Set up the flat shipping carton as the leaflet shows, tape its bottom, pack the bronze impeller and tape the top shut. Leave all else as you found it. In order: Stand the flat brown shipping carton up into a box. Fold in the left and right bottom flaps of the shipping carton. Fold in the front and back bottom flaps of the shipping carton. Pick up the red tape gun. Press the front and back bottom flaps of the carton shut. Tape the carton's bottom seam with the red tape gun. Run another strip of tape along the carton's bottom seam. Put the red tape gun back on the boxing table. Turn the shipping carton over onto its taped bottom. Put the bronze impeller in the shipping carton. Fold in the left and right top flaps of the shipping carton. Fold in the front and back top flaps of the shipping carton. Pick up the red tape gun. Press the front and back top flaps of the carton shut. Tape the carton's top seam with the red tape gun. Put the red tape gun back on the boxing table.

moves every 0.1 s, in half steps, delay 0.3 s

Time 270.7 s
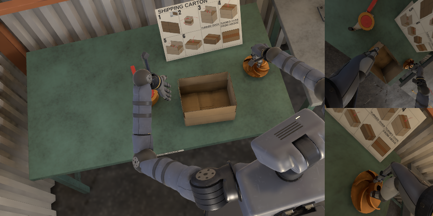C567 R575901475500600500465500594025t517510625i523548625m507554628r490543556l478541551e623819391 L483832415591538516540409488028t556396574i527359600m504347603r482355597l460377585e448820329

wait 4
R501488498t500544489
R501484498
R501474498
R498466499e516486508
R498458499e521482509
R500452497498500499500e524480509
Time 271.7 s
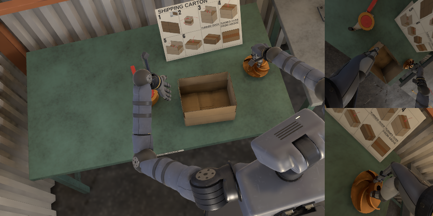C567 R575900475500600500465500594025t516510625i523548625m507554628r490543556l478541551e624819391 L483832415591538516540409488028t556396574i527359600m504347603r482355597l460377585e448820329

R500442497e529478509
R500432497e531476510
R500426497e531472510
R500422497e529470509
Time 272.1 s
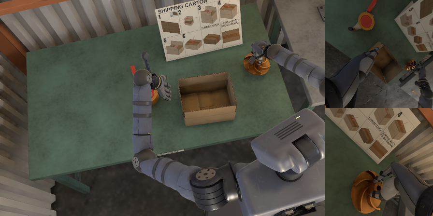C567 R575894475500600500465500594025t516510625i523547625m507554628r490543556l478541551e628816392 L483832415591538516540409488028t556396574i527359600m504347603r482355597l460377585e448820329

R501418498e526468509
R500420497e524468509
R500420497e521468509
R498422496e515470510
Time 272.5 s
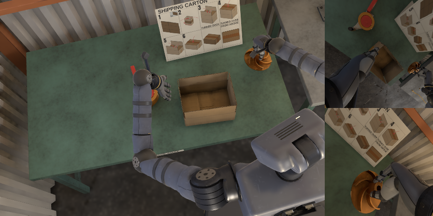C567 R575880475500600500465500594025t516510625i523547625m507554628r490543556l478541551e635811393 L483832415591538516540409488028t556396574i527359600m504347603r482355597l460377585e448820329

R492426494500498500500e514470509
R487434487498496499500e509474508
R480442481498492499500e506478505
R473448476500490500500e503482505
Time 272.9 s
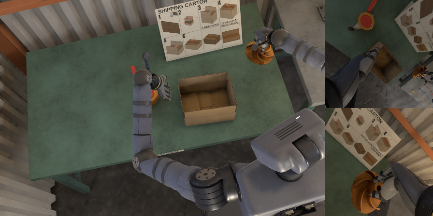C567 R575865475500600500465500594025t516510625i523547625m507554628r490543556l478541551e640805395 L483832415591538516540409488028t556396574i527359600m504347603r482355597l460377585e448820329

R466458469500486500500e501486506
R460468464498484499500e496490505
R451474459498482499500e489496504
R446480453498478499500e486498504
